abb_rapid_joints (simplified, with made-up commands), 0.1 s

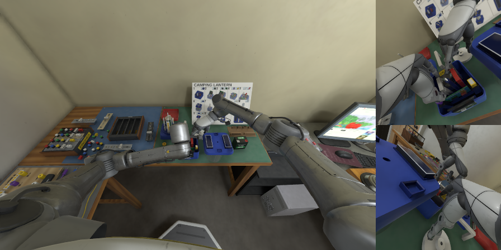R joints 66 21 -64 55 123 -76 -90, 627 19 69, -15 24 -96, -51 81 28, 75, tips 9 -11 133, 16 114 133, 6 47 80, -11 43 72. L joints 35 30 -59 119 9 -101 82, 564 97 95, 0 0 -100, -98 -21 0, 29, tips 13 -19 134, 16 -82 136, 7 -47 81, -11 -43 71. Torso joints 786. Base. Head 8 46. Camera 134 11 684, 69 10 -72, 14 -99 0
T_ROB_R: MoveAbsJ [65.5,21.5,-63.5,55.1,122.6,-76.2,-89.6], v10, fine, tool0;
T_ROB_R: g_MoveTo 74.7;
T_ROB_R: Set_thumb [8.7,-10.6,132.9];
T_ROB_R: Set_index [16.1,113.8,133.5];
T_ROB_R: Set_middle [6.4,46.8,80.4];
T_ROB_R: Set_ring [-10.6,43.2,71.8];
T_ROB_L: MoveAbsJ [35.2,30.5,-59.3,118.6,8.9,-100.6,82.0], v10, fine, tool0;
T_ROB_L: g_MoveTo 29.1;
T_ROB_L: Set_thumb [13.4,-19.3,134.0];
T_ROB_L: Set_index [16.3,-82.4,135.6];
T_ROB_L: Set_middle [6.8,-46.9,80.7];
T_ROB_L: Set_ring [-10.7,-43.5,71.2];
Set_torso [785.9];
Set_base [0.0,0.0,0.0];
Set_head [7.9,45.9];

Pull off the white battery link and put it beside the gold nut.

T_ROB_R: MoveAbsJ [65.6,21.2,-65.0,55.6,120.9,-74.9,-88.6], v60, fine, tool0;
T_ROB_R: g_MoveTo 59.9;
T_ROB_R: Set_thumb [8.9,-10.6,132.9];
T_ROB_R: Set_index [18.1,98.6,137.7];
T_ROB_R: Set_middle [6.4,46.6,80.3];
T_ROB_R: Set_ring [-10.5,43.2,71.7];
T_ROB_L: MoveAbsJ [35.2,30.5,-59.2,118.4,9.0,-100.3,82.0], v20, fine, tool0;
T_ROB_L: g_MoveTo 27.8;
T_ROB_L: Set_thumb [13.9,-21.0,134.0];
T_ROB_L: Set_index [16.3,-80.4,135.6];
T_ROB_L: Set_middle [6.8,-46.2,80.4];
T_ROB_L: Set_ring [-11.3,-43.0,70.6];
